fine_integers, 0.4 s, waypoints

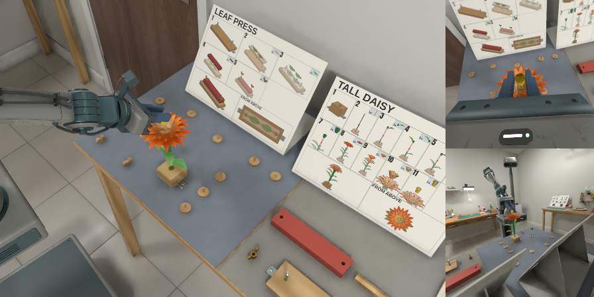R 520 -181 1068, 80 1 -59, 0 -100 -1, 20. Camera 174 -798 1793, 41 47 -78, 76 -65 0
52047,-18076,106846,-27989,10,-14112,1980

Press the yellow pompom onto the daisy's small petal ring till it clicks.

52177,-17938,105246,-28141,-29,-14040,1064
